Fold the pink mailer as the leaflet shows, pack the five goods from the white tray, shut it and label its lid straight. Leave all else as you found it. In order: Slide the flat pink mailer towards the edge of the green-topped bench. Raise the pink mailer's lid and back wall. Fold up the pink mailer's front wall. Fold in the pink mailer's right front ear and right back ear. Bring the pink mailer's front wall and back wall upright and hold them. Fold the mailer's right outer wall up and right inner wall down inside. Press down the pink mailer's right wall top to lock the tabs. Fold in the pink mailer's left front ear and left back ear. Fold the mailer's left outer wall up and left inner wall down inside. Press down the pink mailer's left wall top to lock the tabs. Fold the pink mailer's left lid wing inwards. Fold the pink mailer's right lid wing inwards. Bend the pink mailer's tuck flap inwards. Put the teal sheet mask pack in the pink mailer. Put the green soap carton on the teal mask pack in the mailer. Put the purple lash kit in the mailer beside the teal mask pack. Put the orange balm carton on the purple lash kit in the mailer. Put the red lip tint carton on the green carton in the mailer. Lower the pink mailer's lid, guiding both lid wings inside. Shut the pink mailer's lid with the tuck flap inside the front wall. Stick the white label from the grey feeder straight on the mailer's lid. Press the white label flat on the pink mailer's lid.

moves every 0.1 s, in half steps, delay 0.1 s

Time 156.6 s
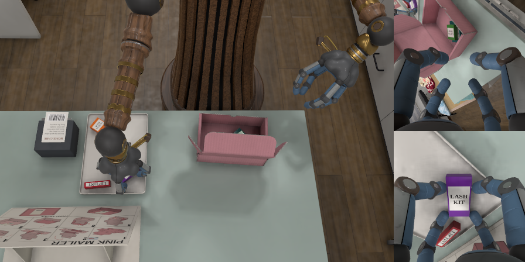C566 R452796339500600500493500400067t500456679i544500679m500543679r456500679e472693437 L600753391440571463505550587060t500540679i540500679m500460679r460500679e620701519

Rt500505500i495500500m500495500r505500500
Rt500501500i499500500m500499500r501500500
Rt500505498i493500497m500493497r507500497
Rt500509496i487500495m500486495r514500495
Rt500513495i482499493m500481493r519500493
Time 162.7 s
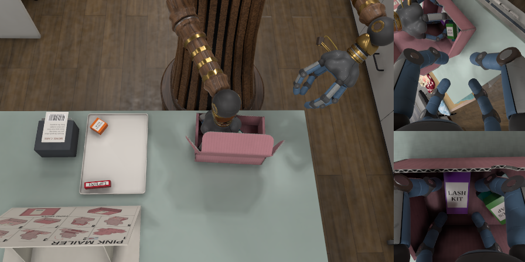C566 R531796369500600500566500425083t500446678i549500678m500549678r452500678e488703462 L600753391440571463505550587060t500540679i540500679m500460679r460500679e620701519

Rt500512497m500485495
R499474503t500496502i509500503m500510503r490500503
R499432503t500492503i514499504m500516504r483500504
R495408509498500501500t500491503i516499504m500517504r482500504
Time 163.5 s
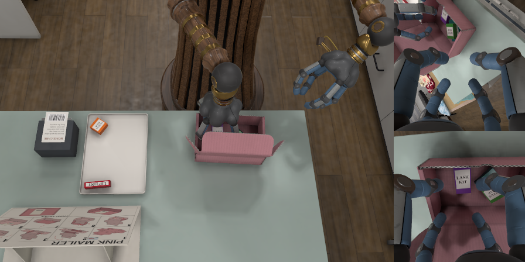C566 R527772377500599488566492425083t500449679i552500679m500551679r448500679e485706481 L600753391440571463505550587060t500540679i540500679m500460679r460500679e620701519

R410478553483500502500
R389490536489500501500
R377496526494500501500
R374498519496498502500t500506500i494500500m500495500r506500500
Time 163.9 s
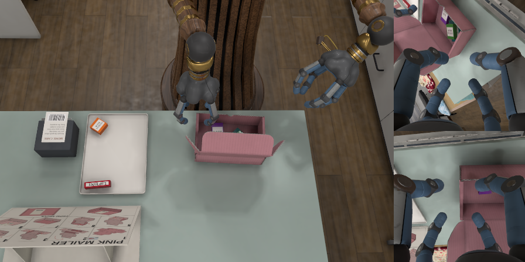C566 R508769385500598479566485427082t500449679i551500679m500551679r449500679e482706498 L600753391440571463505550586060t500540679i540500679m500460679r460500679e620701519

R374500515501496502500t500511500i488500500m500489500r511500500
R374500510505496502500t500512500i487500500m500488500r512500500
R374500501508494503500t500502499i497500499m500498499r503500499
R373502495512492503500t500506498i491500497m500492497r509500497
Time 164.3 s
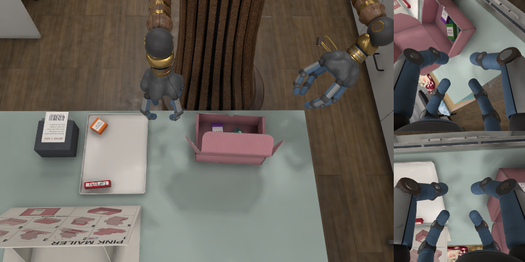C566 R480769387500598481569486429061t500460679i540500679m500541679r459500679e480705505 L600753391440571463505550587060t500540679i540500679m500460679r460500679e620701519

R373502490514490502500t500502500i498500500m500497500r503500500
R374502488514490502500t500505499i493500498m500494499r507500498
R375502490514492502500t500507497i489500496m500490497r510500496
R378506490514492502500t500499501i501500501m500502501r499500501
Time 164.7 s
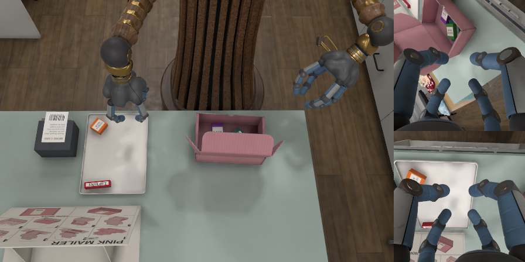C566 R452770385501600491574493433054t500463678i535500677m500537677r465500677e479706494 L600753391440571463505550587060t500540679i540500679m500460679r460500679e620701519

R380512491514492502500t500501500i498500500m500498500r502500500
R395528495510494502500t500496502i507500503m500505503r494500503
R417552498
R445552500502500504500t500498501
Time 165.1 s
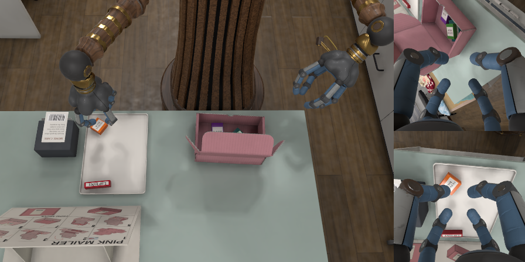C566 R428775384502600499578498437052t500464678i534500678m500536678r465500678e476706478 L600753391440571463505550587060t500540679i540500679m500460679r460500679e620701519

R477526502
hold
R504498503
hold
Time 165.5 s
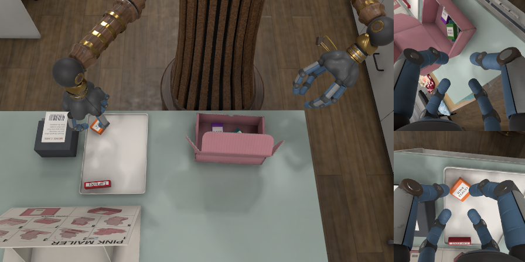C566 R423781384501600500578499437055t500462679i537500679m500537679r463500678e474705474 L600753391440571463505550587060t500540679i540500679m500460679r460500679e620701519

hold
hold
R503500501
hold
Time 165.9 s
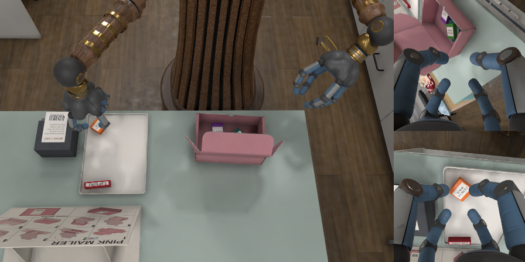C566 R423781384500600500578500437055t500462679i537500679m500537679r463500678e474705474 L600753391440571463505550587060t500540679i540500679m500460679r460500679e620701519

hold
hold
R504534498500504500500
R505568496500506500500
R504572498500506500500
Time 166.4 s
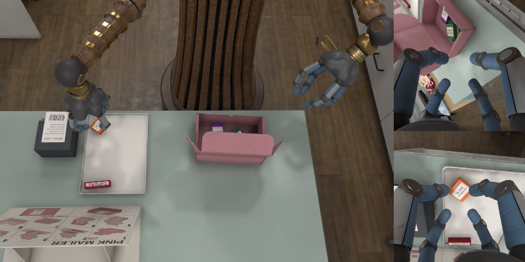C566 R424784383500600500577500436055t500462679i537500679m500537679r463500678e474705474 L600753391440571463505550587060t500540679i540500679m500460679r460500679e620701519

R501558502
R501532502498500501500
hold
hold
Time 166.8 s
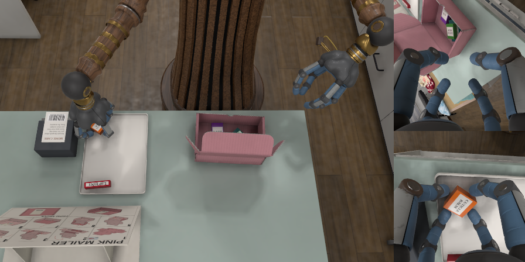C566 R424796383500600500575500434055t500462679i537500679m500537679r463500678e474705472 L600753391440571463505550587060t500540679i540500679m500460679r460500679e620701519

Rt500502500i498500500m500498500r502500500
Rt500504500i496500500m500496500r504500500
Rt500504500
Rt500504500i496500500m500496500r504500500
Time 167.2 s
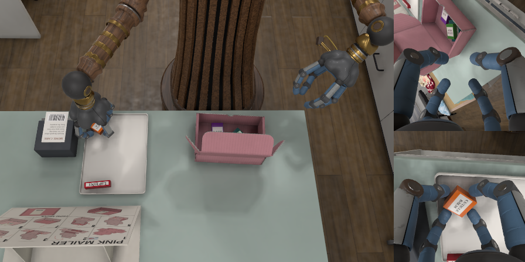C566 R424796383500600500576500434050t500465679i535500679m500535679r465500678e474705472 L600753391440571463505550587060t500540679i540500679m500460679r460500679e620701519

Rt500504500i496500500m500496500r504500500
Rt500504500i496500500m500496500r504500500
Rt500504500i496500500m500496500r504500500
Rt500501499i498500499m500498499r502500499
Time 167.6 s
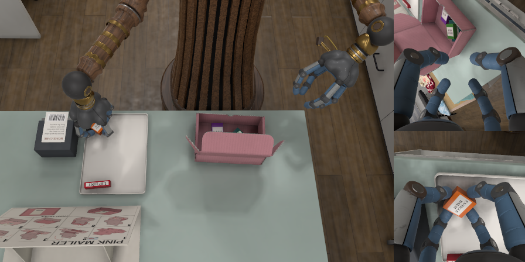C566 R424796383500600500576500434043t500469679i532500679m500531679r469500679e474705472 L600753391440571463505550587060t500540679i540500679m500460679r460500679e620701519

Rt500506497i491500496m500491496r509500496
Rt500510495i485500493m500485493r515500493
Rt500512495i483500492m500483492r517500492
Rt500511495
hold
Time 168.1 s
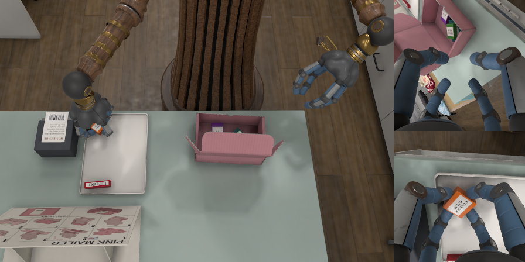C566 R424796383500600500576500434040t500470678i530500678m500530678r470500678e474705472 L600753391440571463505550587060t500540679i540500679m500460679r460500679e620701519

hold
R501458502
R508418503
R536418505496502500500
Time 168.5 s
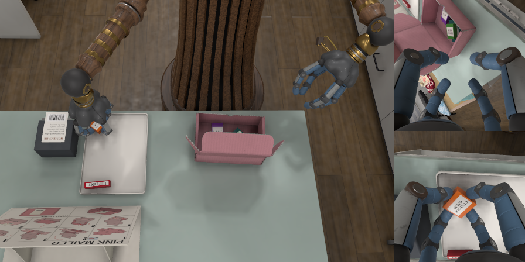C566 R424790383500600500576500434040t500470678i530500678m499530678r470499678e474705473 L600753391440571463505550587060t500540679i540500679m500460679r460500679e620701519

R568440507493504499500
R596456509490504498500
R616468510488506499500
R623476511487506500500
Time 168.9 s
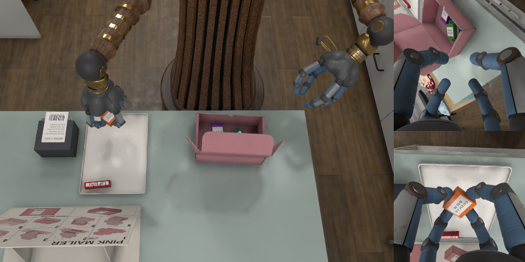C566 R440778384499600494574496432040t500470678i530500678m499530678r470499678e477706484 L600753391440571463505550587060t500540679i540500679m500460679r460500679e620701519

R626476512486506498500
R625476510488506497500
R623478511488506497500
R623480507488504497500
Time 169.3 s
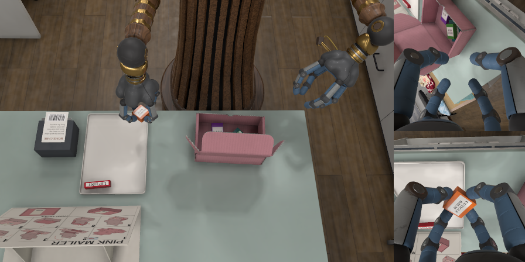C566 R468773385499599484570489429040t500470678i530500678m499530678r470499678e480706499 L600753391440571463505550587060t500540679i540500679m500460679r460500679e620701519

R623482502492504497500
R622486494
R622492490502502499500i484498492m502484492r516501492
R621496484506502499500
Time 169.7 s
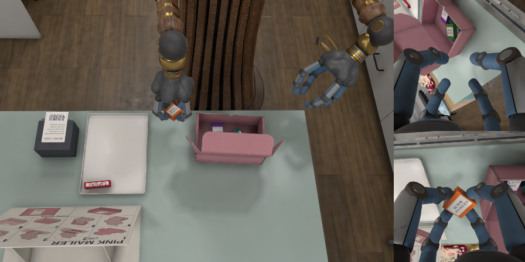C566 R495769385498598479568486428040t500470678i530500678m499530678r470499678e480706503 L600753391440571463505550587060t500540679i540500679m500460679r460500679e620701519

R619498476510500497500
R614504469512498497500
R603512465514498497500
R574530455519500498500
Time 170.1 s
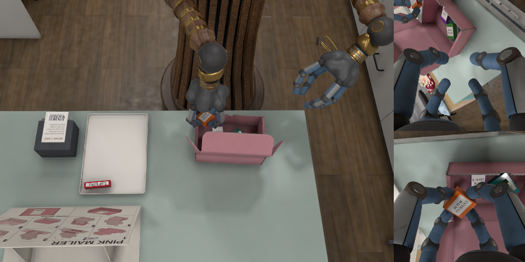C566 R521770379499599487568491427040t500470678i530500678m500529678r471500678e483706488 L600753391440571463505550587060t500540679i540500679m500460679r460500679e620701519

R544550448521500497500i484500493m500485493r515501493
R518572460514500497500
R506582479507500497500
R499568494
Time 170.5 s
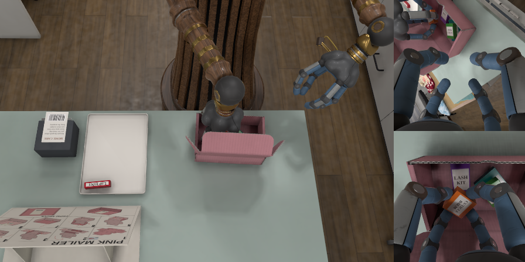C566 R530784370499600500567501426040t500470678i530500678m500530678r471500678e488704466 L600753391440571463505550587060t500540679i540500679m500460679r460500679e620701519

R496544500
R495522504
hold
hold
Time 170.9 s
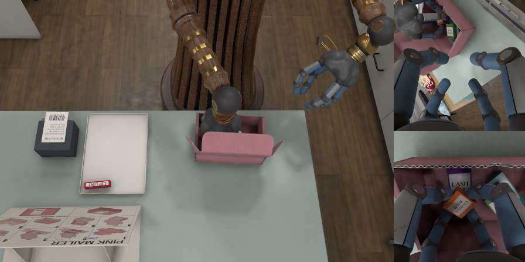C566 R530792370500600500567500426040t500470678i530500678m500530678r471500678e488703463 L600753391440571463505550587060t500540679i540500679m500460679r460500679e620701519

hold
hold
hold
R496498502
hold
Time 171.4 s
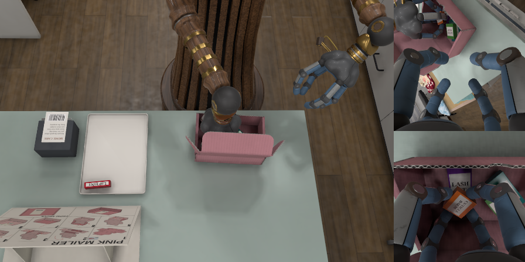C566 R530792370500600500567500426040t500470678i530500678m500530678r471500678e488703464 L600753391440571463505550587060t500540679i540500679m500460679r460500679e620701519

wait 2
Rt500505498i492500497m500492497r508500497
Rt500501500i499500500m500499500r501500500
R497498504t500499500i501500500m500501500r499500500
Rt500498500i502500500m500501500r499500500
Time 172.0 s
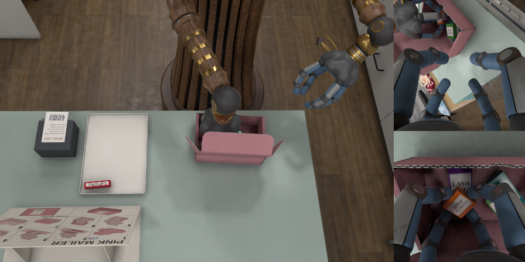C566 R530792370500600500567500426042t500469679i531500679m500531679r470500679e488703464 L600753391440571463505550587060t500540679i540500679m500460679r460500679e620701519

Rt500498499i502500499m500502499r498500499
Rt500497499i502500499m500502499r498500499
Rt500493500i507500500m500508500r492500500
Rt500493501r492500501
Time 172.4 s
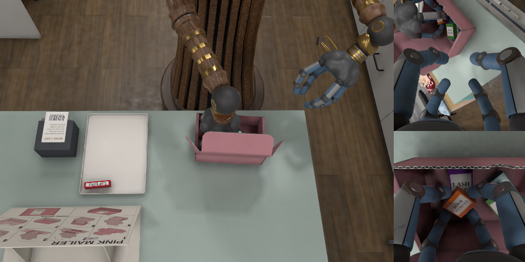C566 R530792370500600500567500426047t500466678i534500678m500533678r468500678e488703464 L600753391440571463505550587060t500540679i540500679m500460679r460500679e620701519

Ri506500501m500507501
hold
Rt500499500r498500500
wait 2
R499454503
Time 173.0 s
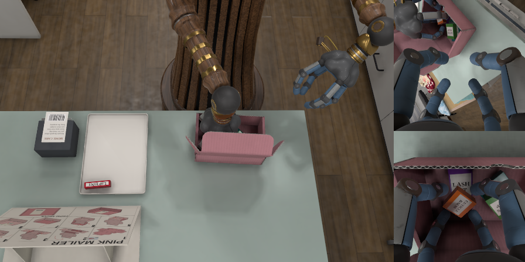C566 R530792370500600500567500426061t500460679i540500679m500540679r460500679e488703464 L600753391440571463505550587060t500540679i540500679m500460679r460500679e620701519

R495410509498500501500
R486406531489500501500
R472428558479500502500
R447448566476500501500
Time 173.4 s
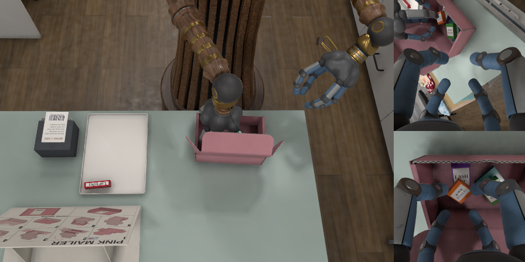C566 R529778372500600496567497426061t500460679i540500679m500541679r459500679e487705471 L600753391440571463505550587060t500540679i540500679m500460679r460500679e620701519

R421466561479500502500
R393484545486500503500
R374494528492502502500
R371498509496510500500
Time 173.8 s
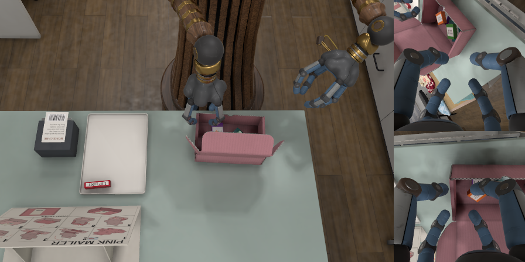C566 R510769385499598480568485428061t500460679i540500679m500541679r459500679e481706500 L600753391440571463505550586060t500540679i540500679m500460679r460500679e620701519

R379498494497518499500t500502500i498500500m500498500r502500500
R391498473499528498500t500505500i495500500m500496500r504500500
R400498455503540496500
R410500433505550496500t500505500i495500500m500496500r504500500
